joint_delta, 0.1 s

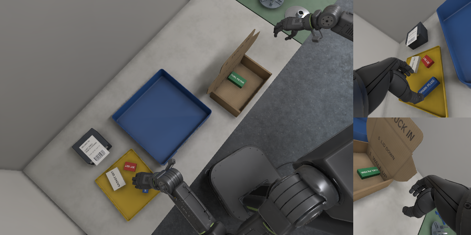R joints 35 58 -45 90 80 -46 -24, 550 -297 1033, 6 6 -100, 78 62 9, 36, tips 12 15 104, 17 63 105, 3 64 105, -10 63 102, -23 65 91. L joints -26 33 23 109 8 -69 43, 329 528 945, -9 10 -99, -66 -75 -1, 56, tips 12 -5 104, 17 -73 105, 3 -73 105, -10 -74 102, -23 -74 92. Torso joints 909. Base. Camera 254 440 1986, 22 -14 -96, -52 -85 1

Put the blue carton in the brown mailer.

R499501500501500500500499t500500500i500500500l500500500 L520501490467479485509501t500500500i500500500m500500500r500500500l500498499 B500500500
